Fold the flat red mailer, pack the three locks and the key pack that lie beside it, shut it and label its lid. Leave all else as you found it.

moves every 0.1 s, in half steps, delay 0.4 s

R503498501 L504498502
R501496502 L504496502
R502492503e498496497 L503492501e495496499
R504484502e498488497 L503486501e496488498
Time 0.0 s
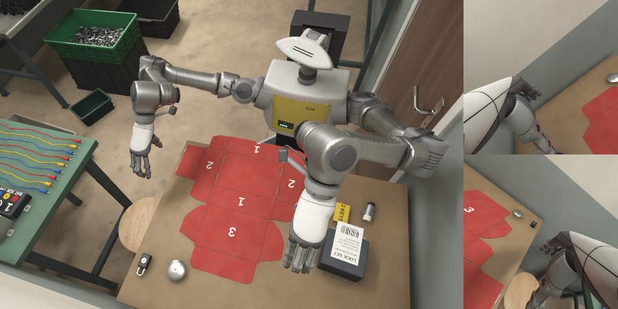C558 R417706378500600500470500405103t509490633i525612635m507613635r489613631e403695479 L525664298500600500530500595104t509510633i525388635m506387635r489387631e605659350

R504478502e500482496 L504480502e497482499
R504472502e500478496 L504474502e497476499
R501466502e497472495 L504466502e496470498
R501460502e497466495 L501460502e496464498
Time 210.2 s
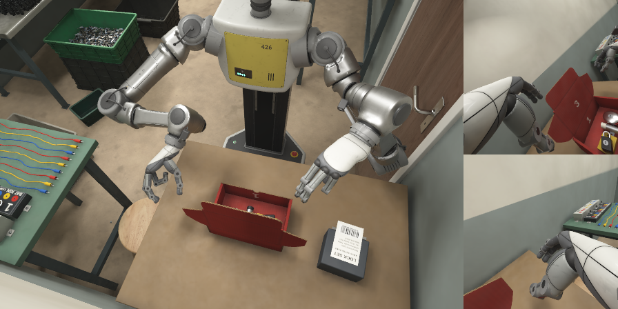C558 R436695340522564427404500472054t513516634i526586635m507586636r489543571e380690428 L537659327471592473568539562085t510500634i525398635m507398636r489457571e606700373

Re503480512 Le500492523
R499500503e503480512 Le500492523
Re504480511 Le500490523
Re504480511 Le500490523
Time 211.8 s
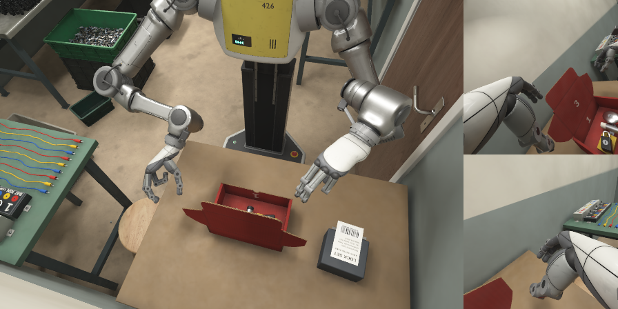C558 R436695340522564427404500472054t513516634i526586635m507586636r489543571e382672437 L537659327471592473568539562085t510500634i525398635m507398636r489457571e606691395

L499496503
hold
hold
hold
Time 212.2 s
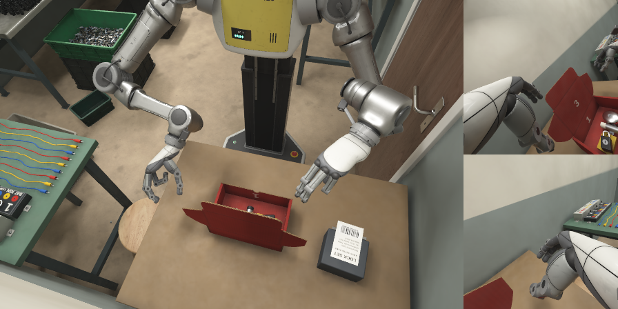C558 R436695340522564427404500472054t513516634i526586635m507586636r489543571e383669439 L537659327471592473568539562085t510500634i525398635m507398636r489457571e606689399

R506498506503492505500t500501500i500499500m500498500e503504505 L506504494503492505500i500501500m500501500
R513498511504484511500t501505500i500495500m500495500e504510511 L510512485507482512500t501496500i500505500m500505500
R519498516508478516500t501508500i500492500m500491500 L511518479509476518500t501493500i500508500m500508500
R522498517510476520500t502511500i500490500m500490500 L512522474510472520500t502490500i500510500m500510500
R524498516508474521500t501509500i500495500m500494500 L514524473510470520500t502489500i500511500m500511500
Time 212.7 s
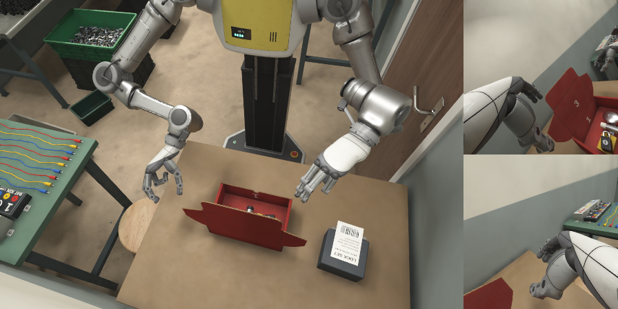C558 R436695340522564427404500472054t513516634i526586635m507586636r489543571e383668439 L537659327471592473568539562085t510500634i525398635m507398636r489457571e606688399

R525500515508472521500t500503500i500495500m500495500 L515526475510470520500t501491500i500505500m500505500
R526500517510472520500t500503500i500497500 L513526476510470520500t501497500i500504500m500505500
R525498518511472522500t500503499m500497499e487468487 L512528477510470520500t500501500i501500500m500501500
R526498517511472522500t500500501m500499500e490466483 L511528479510470520500t500496500i500504500m500504499r500500499
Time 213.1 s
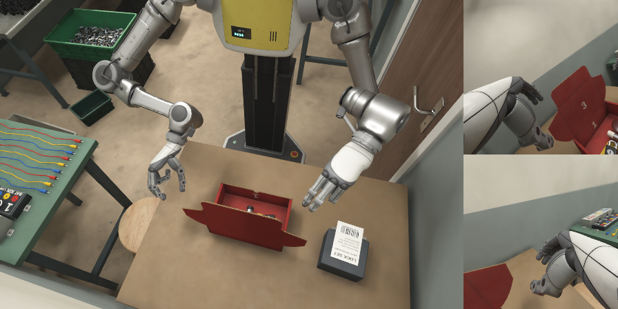C558 R440696343524571434410491457039t514523634i526578635m507578636r489543571e382667440 L539663323464590474551542575071t511493634i525406635m507406636r489457571e601694404

R526500517510474520500t500501500i500499500m500499500e492470484 L509528480510470520500t500499500i500501500m500501500r500500501
R525500515510474520500t500506499i500496499m500497499r500500498 L509528480510470520500t500497500i500502500m500502500r500500501
R525498515510472520500t500501500i500499500m500501500r499500500 L509528480510470520500t500501500i500499500m500499500r500500501
R526498517510472520500i500501500m500501500r500500501 L508528479510470520500
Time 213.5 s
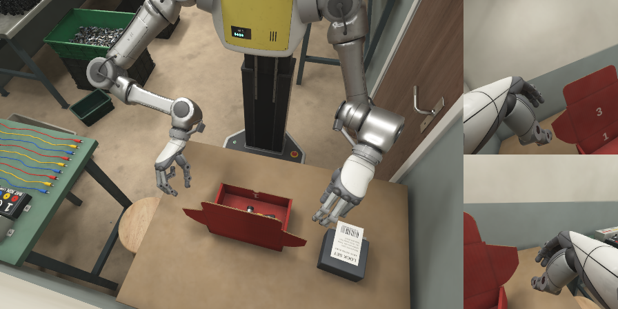C558 R446696347524579444423480439028t515528634i526573635m507573635r489543571e380662439 L542669316456585472526542587057t513486634i525412635m507413636r489457571e593700409

R526500517511472522500r500500501 L508528479510470520500e469510511
R526500517511472522500 L508528479510468520500e485506509
R528500516510474520500 L508528479510468520500t500499500e492504507
R528500516510474520500 L508528479510470520500e500502504
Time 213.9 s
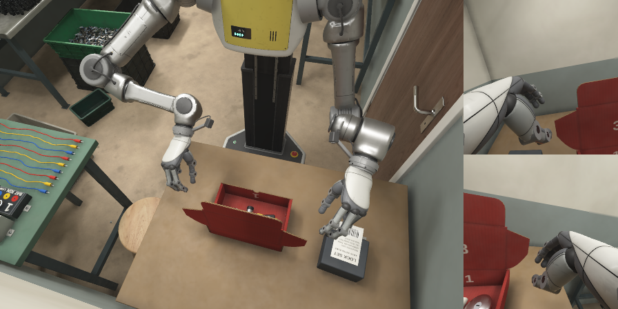C558 R451697350521587455441474423022t516532634i526571635m507571635r489543570e378656435 L544675311450580468500537593054t513484634i526414636m507415635r489457572e582705414

R529500518512472521500 L508528481510470520500e504500502
R529498518511472522500 L508530481510470520500e503500501
R531502517510474520500 L506530483510470520500e503498498
R545510513515478517500 L506530483511470522500e502498496
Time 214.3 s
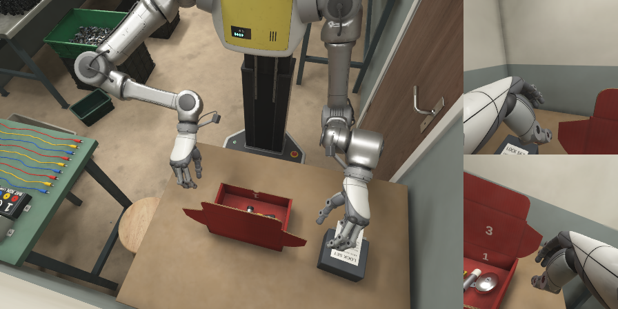C558 R457698354515592465463473411027t515529634i526573635m507572635r489543571e378651431 L546682306445575462473527592055t513485634i525414636m507414635r489457572e577707417

R562520507518484515500 L504528484510472520500e488500496
R579532499520496509500 L505524485508476516500e487500494
R586540493518506503500 L504518491505482513500e496498493
R585542491519512500500 L502510496504490507500e501498495
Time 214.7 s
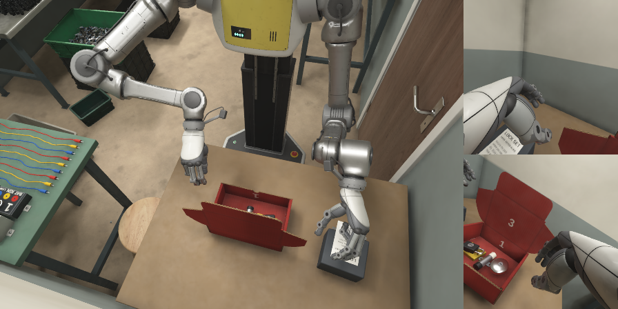C558 R463699358506597475486476404027t515529634i526573635m507572635r489543571e380645425 L547689301444569455449514585054t513484634i525414636m507414635r489457572e578707418

R578538490518512499500 Le500498496
R563530493512510497500
R545520497508508498500
R521510499504504500500
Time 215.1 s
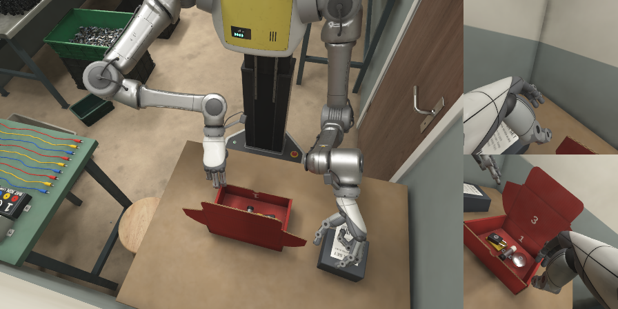C558 R478706358500599489492489401027t515529634i526573635m507572635r489543571e395648411 L548694297443565449434501575054t513484634i525414636m507414635r489457572e577707417

hold
hold
hold
hold
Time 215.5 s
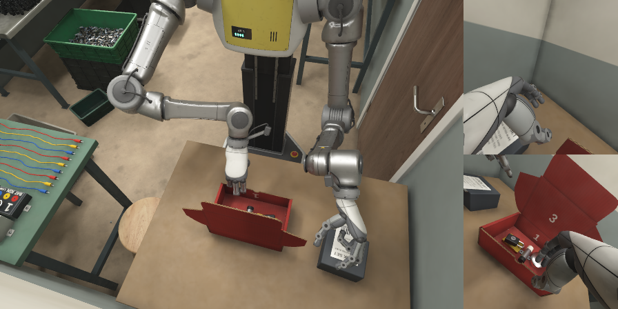C558 R493713357500600500484500401027t515529634i526573635m507572635r489543571e410654404 L548695297444565449432500574054t513484634i525414636m507414635r489457572e577707417

hold
L499496503
R499498503
hold
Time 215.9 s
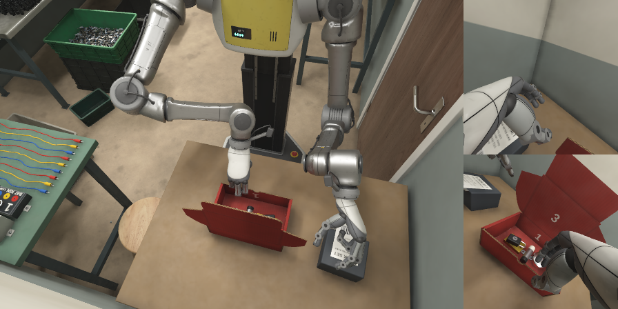C558 R493714356500600500484500401027t515529634i526573635m507572635r489543571e411654403 L548695297444565449433500574054t513484634i525414636m507414635r489457572e577707417

hold
R499516503t501505500i500497500m500497500e503504501
R501536502t501506500i500496500m500495500e505514504
R501542502t501506500i500496500e507522508
R499538503t501505500i500496500m500495500e505520509
R499522503t501505500i500496500m500495500
Rt501505500i500496500m500495500
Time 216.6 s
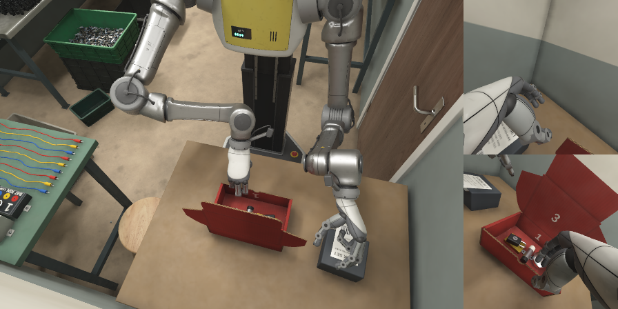C558 R493715356500600500484500401026t515530634i526573635m507572635r489543571e411654404 L548695297444565449433500574054t513484634i525414636m507414635r489457572e577707417

Rt501505500i500496500m500495500
Rt501504500i500495500m500495500
Rt501504500i500495500m500495500
Rt501504500i500495500m500495500
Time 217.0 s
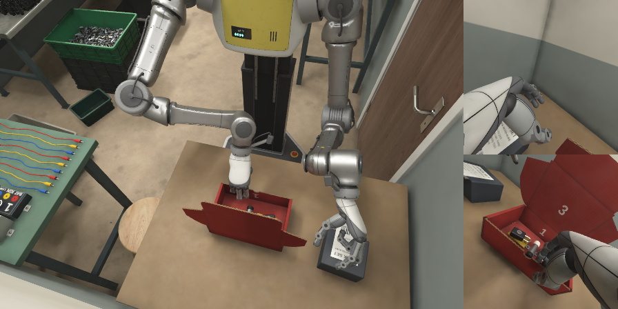C558 R494723356500600500484500401013t516537635i526567635m507565635r489543571e413658405 L548695297444565449433500574054t513484634i525414636m507414635r489457572e577706417

Rt500501500i500499500m500499500
Rt501511496i499495498m499495497r500500498 L499496503
Rt502521490i497490495m499490493r500500497
Rt503528486i497486494m498486492r500500497
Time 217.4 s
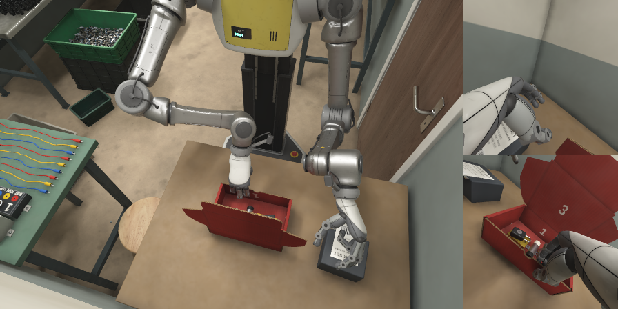C558 R494723356500600500484500401002t517542635i526562636m507560636r489543571e413658405 L548695297444565449433500574054t513484634i525414636m507414635r489457572e577707417

Rt503526487r500500497
Rt502526488r500500497
Rt502525488r500500497
Rt502525488r500500497
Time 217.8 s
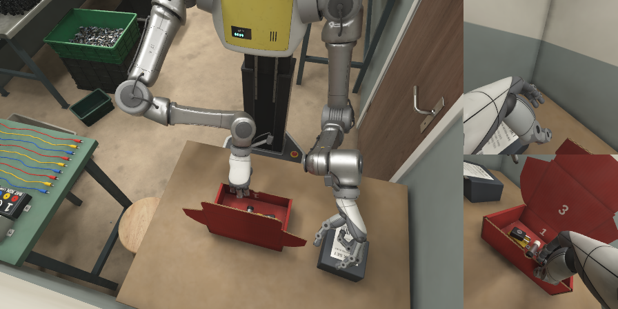C558 R494723356500600500484500401000t518545634i526561635m507559635r489543570e413658405 L548695297444565449433500574054t513484634i525414636m507414635r489457572e577707417

Rt502526487m502487493r500501497
R499502503t502526488r500501497
R499506503t502526488r500501497 L498498501500498500500
R499510503t501526488m498488494r500501498 L488498491500496500500
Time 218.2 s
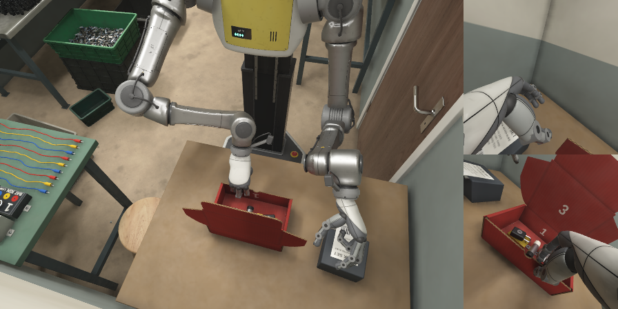C558 R494723356500600500484500401000t518546633i526560635m504558635r489544566e413658405 L548694297444565449433500574054t513484634i525414636m507414635r489457572e577706417

R499514503t501526488r500501498 L476498484500492500500e488494479
R499514503t501525488r500502499 L472500500500486500500e496498489
Rt501525488 L476500526500482500500e497504507
Rt503526488m500487494 L486498546500482500500e505508520
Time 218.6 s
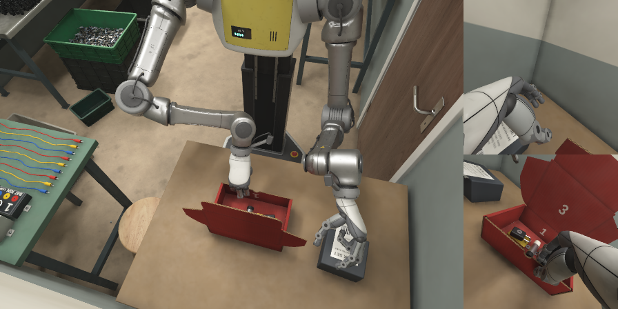C558 R493723356500600500484500401000t518546633i526560635m508558634r489545562e413659405 L548694297444565448432500573054t513484634i525414636m507414635r489457572e577706417

Rt503526488 L492496553500486500500t500501500e515508526
Rt503526488 L488498554500492500500t499505500e522506524
R500514504t503526488 L479498550t499508500e512508523
Rt503526488 L469498546501504502500t498510500e499508522
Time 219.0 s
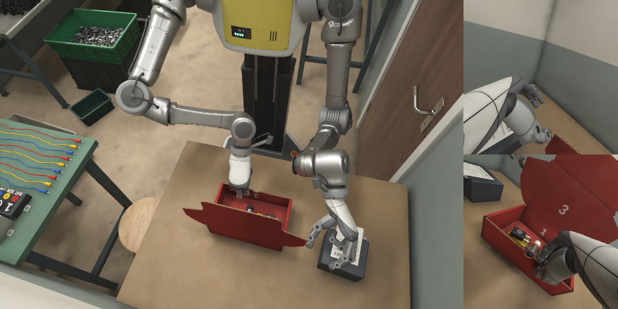C558 R494724356500600499484499401000t518546633i526560635m506558634r489547560e413659405 L543695297449565443425500567054t513484634i525414636m507414635r489457572e575706416

Rt503526488 L463498539501510502500t498511500
Rt503526488 L462500525500520500500
Rt503526488 L465500512500530500500t499508501e511500503
Rt503526488 L471500501500534500500
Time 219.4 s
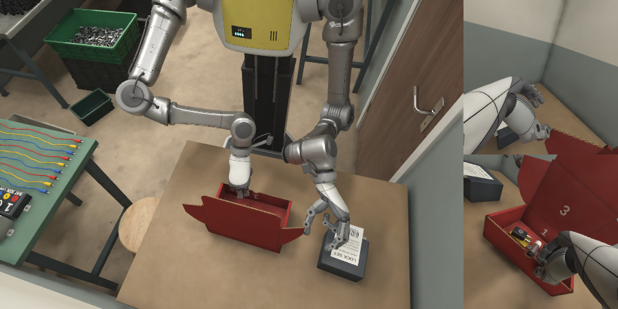C558 R493724356500600499484499401000t518546633i526560635m508558634r489547560e413659405 L541694308454565439421500561048t514478634i525414636m507414635r489457572e578708422

Rt503526488 L476500498499536503500
Rt503526488 L479498496499536505500t500502500
Rt503526488 L481498495495536508500t500501500
Rt503526488 L481498495495536508500t500501500
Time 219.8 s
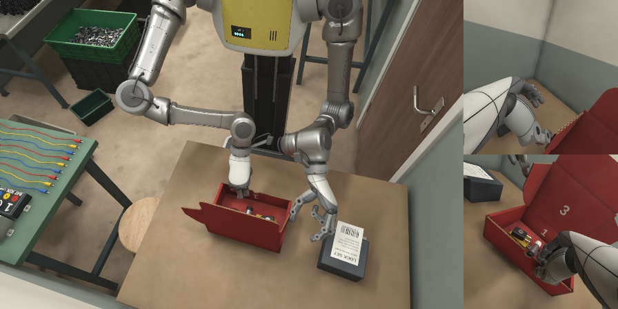C558 R493724356500600499484499401000t518546633i526560635m508558634r489547560e413659405 L533694314446564446430500571057t513487634i525414636m507414635r489457572e579709425

Rt503526488 L481500495496536509500t500500499
Rt503526488 L483500494497536511500t500499500
Rt503526488 L483498494497536511500
Rt503526488 L481498492497534511500e561458461
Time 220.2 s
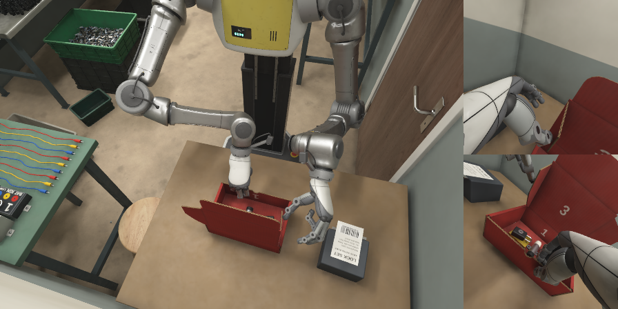C558 R493724356500600499484499401000t518546633i526560635m508558634r489547560e413659405 L528695313431562462451500587058t512488634i525414636m507414635r489457572e589706422

Rt503526488 L481498492497534511500e558452456
Rt503526488 L480500493499534510500t500501500
Rt503526488 L480498493501534509500t500500499
Rt503526488 L483498494501528509500
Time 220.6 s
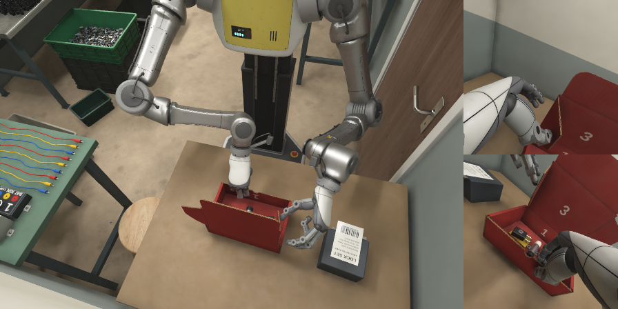C558 R493724356500600499484499401000t518546633i526560635m508558634r489547560e413659405 L523695313419556481477499597056t513485634i525414636m507414635r489457572e601700417

Rt503526488 L487498494501522506500t500499500
Rt503526488 L493498497499512503500
Rt503526488
Rt503526488 Lt500498500
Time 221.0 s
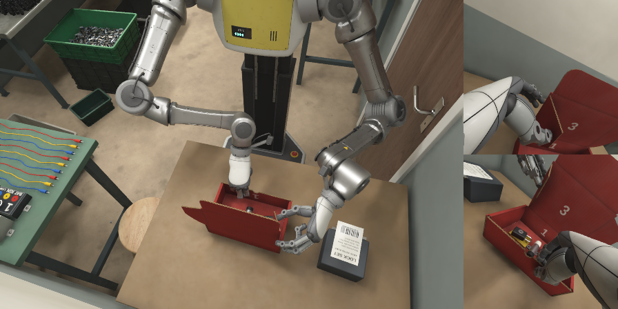C558 R493724356500600499484499401000t518546633i526560635m508558634r489547560e413659405 L518695312413550503503500600056t513486634i525414636m507414635r489457572e613689407

Rt503526488
Rt503526488 Lt500498500
Rt503526488
Rt503526488 L497500502
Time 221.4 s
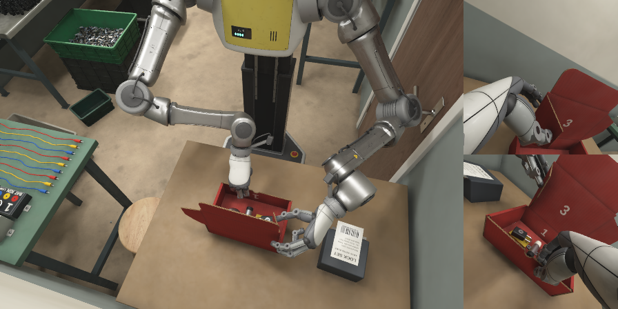C558 R493724356500600499484499401000t518546633i526560635m508558634r489547560e413659405 L517694311412547512513500599056t513486634i525413636m507414635r489457572e617683402

Rt503526488
Rt503526488 L497500502t500498500
Rt503526488
Rt503526488
Rt503526488
Rt503526488 L496500500t501496500i500504500m500503500
Rt503526488 L493500500500502500500t501495500i500505500m500505500
Rt503526488 L487500498i500505500
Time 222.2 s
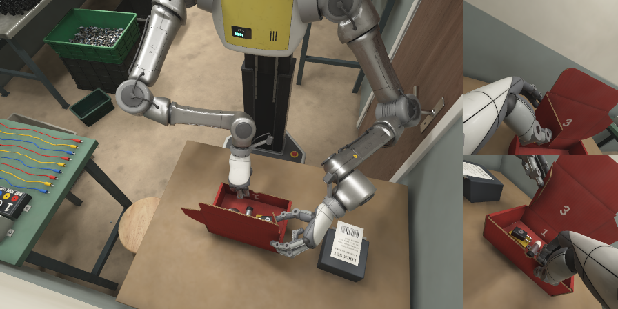C558 R493724356500600499484499401000t518546633i526560635m508558634r489547560e413659405 L517695311412547512513500599054t513484634i525413636m507414635r489457572e616683402

Rt503526488 L487500498500502500500t501496500i500505500m500505500
Rt503526488 L485502498500504500500t501496500i500505500m500505500
Rt503526488 L485502498500504500500t501496500i500505500
Rt503526488 L485502498500504500500t500501500i500505500m500505500
Rt503526488 L485500498499504498500i500505500m500504500
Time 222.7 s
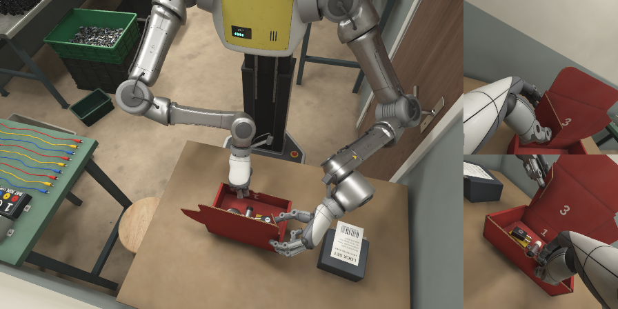C558 R493724356500600499484499401000t518546633i526560635m508558634r489547560e413659405 L515695311412547513514500599048t513482634i525418636m507418635r489457572e616683401

Rt503526488 L485500498499504498500t500502500i500505500m500504500
Rt503526488 L486500499500504500500i500505500m500504500
Rt503526488 L487500498i500506500m500504500
Rt503526488 L488500500500502500500i500506500m500504500
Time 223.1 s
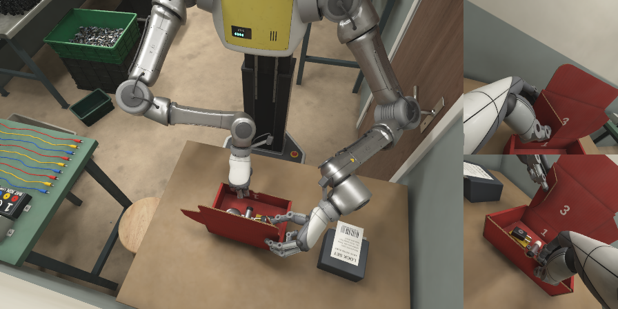C558 R493724356500600499484499401000t518546633i526560635m508558634r489547560e413659405 L512695310413547516518500598039t514479634i525424636m506423635r489457572e614682398

Rt503526488 L491500501i500506500m500504500
Rt503526488 Li500506500m500504500
Rt503526488 Li500506500m500504500
Rt503526488 Li500506500m500505500
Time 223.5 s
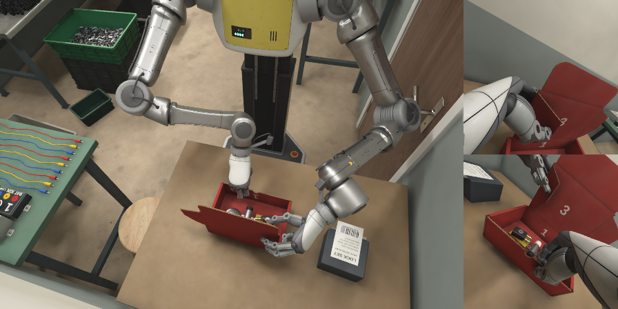C558 R493724356500600499484499401000t518546633i526560635m508558634r489547560e413659405 L510696310413547518520500598036t513482634i525430636m506428635r489457572e613681396

Rt503526488 Li500501499m500505500
Rt503526488 Lm500505500
Rt503526488 Lm500505500
Rt503526488 Lm500505500
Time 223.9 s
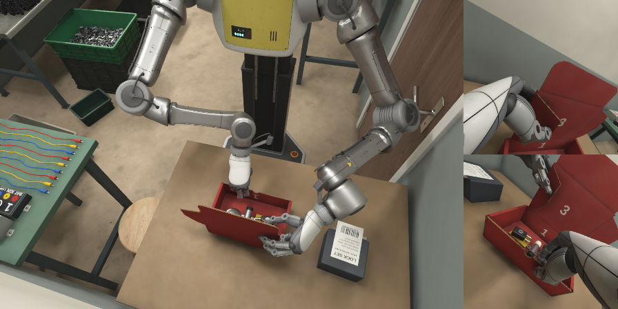C558 R493724356500600499484499401000t518546633i526560635m508558634r489547560e413659405 L509696310414547519521500598031t513482634i526437636m506433635r489457572e612681395

Rt503526488 Lt501490499i499502500m500502499r500500499
Rt503526488 Lt502478496i498507498m500506496r500500497
Rt503526488 Lt503468492i498512495m499511493
Rt503526488 Lt502472492i498513494m499513492r500500497
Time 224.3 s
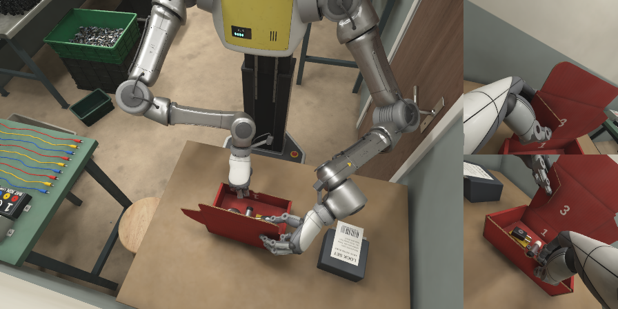C558 R493724356500600499484499401000t518546633i526560635m508558634r489547560e413659405 L509696310414547519521500598028t513483634i526438635m506439636r489457572e612681395

Rt503526488 Lt500481494i498513495m499515493r500500497
Rt503526488 Lt498490498i498509498m500511496r500500497
Rt503526488 Lt498491498i498508498r500500497
Rt503526488 Lt498486496i498508496m500511494r500499497
